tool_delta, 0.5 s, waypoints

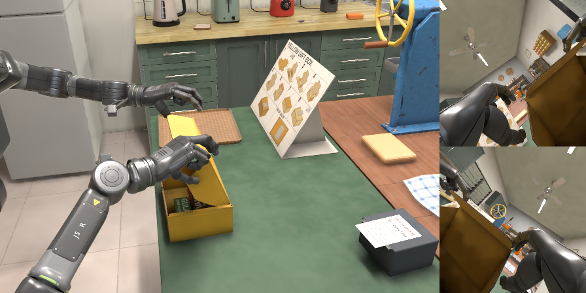R -52 481 777, 63 65 42, 51 -76 40, 60, tips 15 9 125, 24 84 125, 6 85 125, -10 40 66, -21 39 60. L -95 477 1030, 75 65 -11, -64 76 14, 60, tips 15 -10 124, 24 -84 125, 6 -84 125, -10 -41 66, -21 -39 59. Base. Camera 688, -1 49 87, 100 3 0

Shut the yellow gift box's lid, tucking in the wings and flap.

R511502505500500500499t501500500i500499500m500500500r500500500l500500499 L538503507500500500501t500500500i500500500m500500500r500500499l499500500 B500500500
